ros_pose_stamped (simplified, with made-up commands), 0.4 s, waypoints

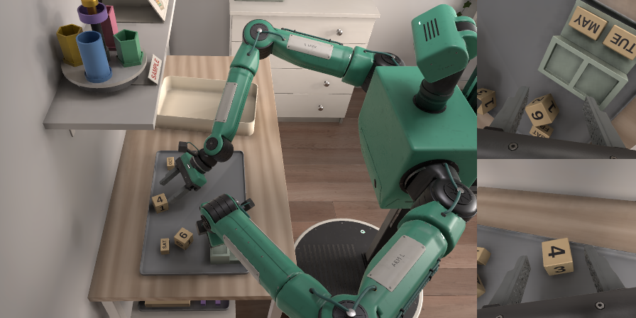R 739 1 73, 75 31 -58, 39 -92 0, 66. L 607 161 95, 14 -34 -93, -28 89 -36, 66. Base. Camera 583 751 1060, -5 -66 -75, -100 4 4
right_pose: {position: {x: 0.7387, y: 0.0012, z: 0.0731}, orientation: {x: -0.872, y: -0.176, z: -0.449, w: 0.088}}
right_gripper: {position: 0.0656}
left_pose: {position: {x: 0.6072, y: 0.1613, z: 0.0948}, orientation: {x: -0.152, y: 0.971, z: -0.179, w: 0.042}}
left_gripper: {position: 0.0656}
base: {forward: 0.0000, left: 0.0000, turn_left: 0.000}

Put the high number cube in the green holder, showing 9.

right_pose: {position: {x: 0.7386, y: 0.0014, z: 0.0731}, orientation: {x: -0.872, y: -0.176, z: -0.449, w: 0.089}}
right_gripper: {position: 0.0665}
left_pose: {position: {x: 0.6428, y: 0.1578, z: 0.0852}, orientation: {x: 0.046, y: 0.980, z: -0.135, w: 0.138}}
base: {forward: -0.0001, left: 0.0002, turn_left: 0.000}
